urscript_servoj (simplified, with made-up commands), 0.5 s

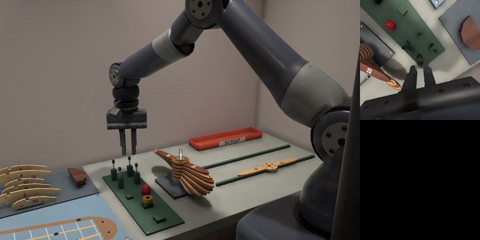R joints -21 58 58 0 63 46, 605 209 89, 0 0 -100, 42 91 0, 17. Torso joints 519. Base. Camera -277 539 476, 83 -47 -30, -50 -87 0
servoj([-0.3651, 1.0204, 1.0139, -0.0009, 1.1053, 0.7958])
rq_move(215)
set_torso([0.519])
set_base([0.000, 0.000, 0.0000])

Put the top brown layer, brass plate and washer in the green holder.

servoj([-0.3148, 0.7722, 1.3093, -0.0020, 1.0580, 0.4486])
rq_move(111)
set_base([0.000, 0.000, 0.0001])
